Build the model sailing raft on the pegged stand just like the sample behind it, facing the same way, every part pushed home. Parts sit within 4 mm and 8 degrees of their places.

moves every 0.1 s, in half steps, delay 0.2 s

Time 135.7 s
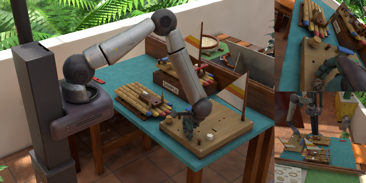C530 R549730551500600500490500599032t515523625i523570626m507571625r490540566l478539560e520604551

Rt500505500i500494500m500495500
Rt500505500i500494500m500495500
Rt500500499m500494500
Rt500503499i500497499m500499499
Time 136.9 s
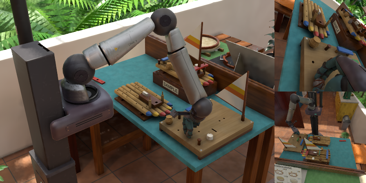C530 R549729551500600500490500599017t515531624i524562625m506563625r490540561l479540556e519602552

R473446516r500500497l500501498
R442456533
R414472552
R390486572r499501499l500501498
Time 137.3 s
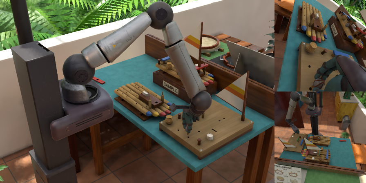C530 R547721553500600500490500599017t515531624i524562625m506563625r491540559l479540553e514594553

R379494587
R376496599
R378498606r500501499
R384498612
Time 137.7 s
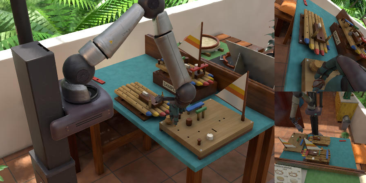C530 R530718565500600500490500599017t515531624i524562625m506563625r490541557l478541551e506586560

R391500617
R401498624r500502499
R410498630
R418498637
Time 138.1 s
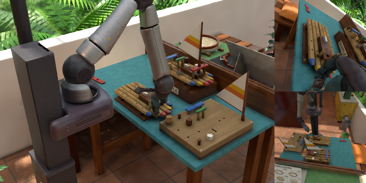C530 R512718583500600500490500599017t515531624i524562625m506563625r490542556l478541551e497582568

R426498639
R438500635
R448502624
R461512599e466518548
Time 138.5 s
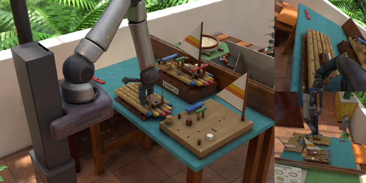C530 R500718603500600500490500599017t515531624i524562626m506563625r490543556l478541551e490580575

R474524569
R484530539
R494528517
R499520504
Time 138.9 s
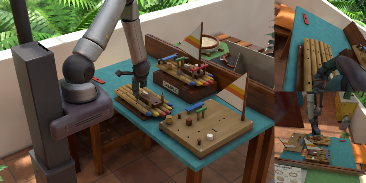C530 R493720621500600500490500599017t515531624i524562626m506563625r490543556l478541551e484583583

hold
hold
hold
hold
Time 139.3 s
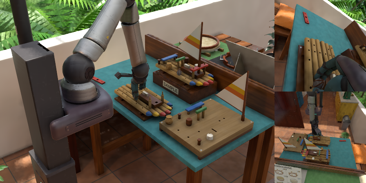C530 R492724623500600500490500599017t515531624i524562626m506563625r490543556l478541551e484586586

hold
hold
R499498496
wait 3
R502500494502500505500
R503502492506500508500
hold
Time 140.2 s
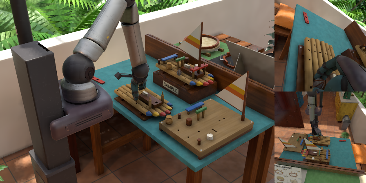C530 R492724623500600500490500599017t515531624i524562626m506563625r490543556l478541551e484586586

R502504494
R499506497
R499508497
R501510498
